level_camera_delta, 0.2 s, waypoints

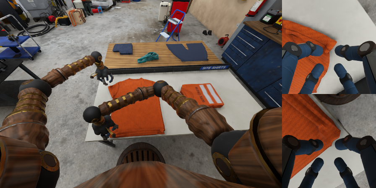R -237 720 182, 0 100 0, -100 0 -9, 40, tips 0 -30 179, 30 0 179, 0 30 179, -30 0 179. L -348 719 657, 0 100 0, -100 0 -9, 40, tips 0 30 179, 30 0 179, 0 -30 179, -29 0 179. Base. Head -5 55. Camera 833, 0 82 57, 100 0 0

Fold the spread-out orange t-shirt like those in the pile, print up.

R500520500500500500499t500500500i500500500m500501500r500500500 L499520501500500500499t500500500i500500500m500500500r500500501 B500500500 E499500
